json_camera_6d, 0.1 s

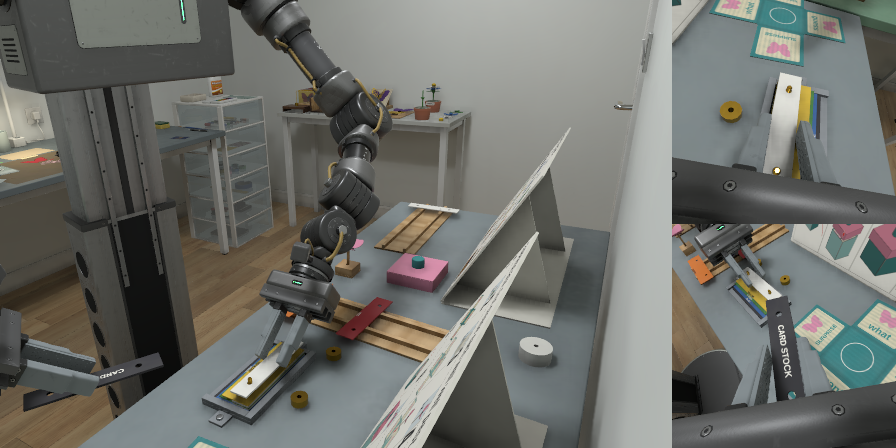R -276 164 544, 70 41 58, 50 31 -81, 27. L -91 190 732, -38 82 -43, -87 -16 47, 27. Base. Camera 487, -3 -93 -37
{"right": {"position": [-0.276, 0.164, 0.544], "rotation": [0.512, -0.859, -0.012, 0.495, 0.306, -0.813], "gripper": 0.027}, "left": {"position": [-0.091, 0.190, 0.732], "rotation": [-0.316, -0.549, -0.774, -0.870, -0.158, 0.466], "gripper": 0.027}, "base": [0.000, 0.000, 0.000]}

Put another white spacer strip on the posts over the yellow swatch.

{"right": {"position": [-0.275, 0.164, 0.544], "rotation": [0.512, -0.859, -0.013, 0.495, 0.307, -0.813], "gripper": 0.022}, "left": {"position": [-0.091, 0.197, 0.736], "rotation": [-0.323, -0.545, -0.774, -0.870, -0.151, 0.469], "gripper": 0.037}, "base": [0.000, 0.000, 0.000]}
